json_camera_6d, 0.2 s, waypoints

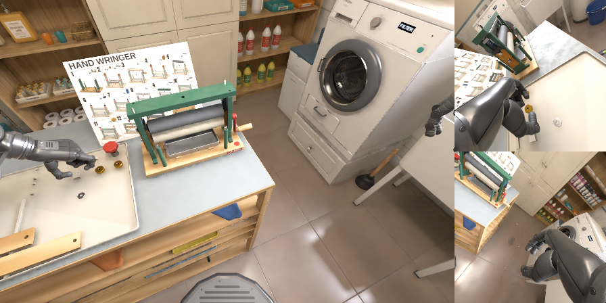R 405 -25 374, 0 64 77, -35 -72 60, 33, tips 15 23 125, 24 70 126, 6 71 126, -10 40 66, -21 39 60. L -441 64 615, 0 63 77, -87 37 -31, 19, tips 17 -23 106, 17 -70 107, 6 -44 74, -10 -40 67, -21 -39 60. Base. Head 0 50. Camera 1438, 0 -64 -77
{"right": {"position": [0.405, -0.025, 0.374], "rotation": [-0.937, 0.270, -0.220, -0.348, -0.722, 0.598], "gripper": 0.033, "thumb": [0.015, 0.023, 0.125], "index": [0.024, 0.070, 0.126], "middle": [0.006, 0.071, 0.126], "ring": [-0.010, 0.040, 0.066], "little": [-0.021, 0.039, 0.060]}, "left": {"position": [-0.441, 0.064, 0.615], "rotation": [0.485, 0.676, -0.554, -0.874, 0.374, -0.309], "gripper": 0.019, "thumb": [0.017, -0.023, 0.106], "index": [0.017, -0.070, 0.107], "middle": [0.006, -0.044, 0.074], "ring": [-0.010, -0.040, 0.067], "little": [-0.021, -0.039, 0.060]}, "base": [0.000, 0.000, 0.000], "head": [-0.001, 0.873]}

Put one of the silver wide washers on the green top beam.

{"right": {"position": [0.405, -0.025, 0.374], "rotation": [-0.937, 0.270, -0.220, -0.348, -0.721, 0.599], "gripper": 0.033, "thumb": [0.015, 0.023, 0.125], "index": [0.024, 0.070, 0.126], "middle": [0.006, 0.071, 0.126], "ring": [-0.010, 0.040, 0.066], "little": [-0.021, 0.039, 0.059]}, "left": {"position": [-0.461, 0.110, 0.627], "rotation": [0.399, 0.709, -0.581, -0.917, 0.308, -0.254], "gripper": 0.019, "thumb": [0.017, -0.024, 0.106], "index": [0.017, -0.070, 0.107], "middle": [0.006, -0.043, 0.074], "ring": [-0.010, -0.040, 0.067], "little": [-0.021, -0.039, 0.060]}, "base": [0.000, 0.000, 0.000], "head": [0.000, 0.873]}
